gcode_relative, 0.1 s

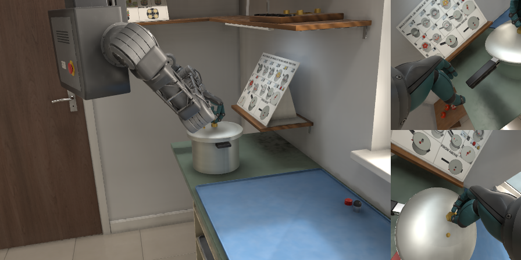R 499 49 213, -1 0 -100, 83 -56 -1, 4, tips 15 39 122, 23 59 123, 6 55 122, -10 43 56. L 564 324 245, 1 0 -100, -87 49 -1, 60, tips 15 -9 124, 21 -84 125, 4 -84 125, -12 -85 122. Base. Camera -391 -1279 687, 49 82 -31, 85 -53 -6

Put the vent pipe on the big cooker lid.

T1 G91 G1 X0.0 Y0.0 Z0.0 A0.0 B0.0 C0.0 S0.0
T1 M100 (thumb) -0.1 -4.7 2.1
T1 M100 (index) 0.0 2.3 0.8
T1 M100 (middle) 0.0 2.4 0.9
T2 G91 G1 X0.0 Y0.0 Z0.0 A0.0 B0.0 C0.0 S60.0
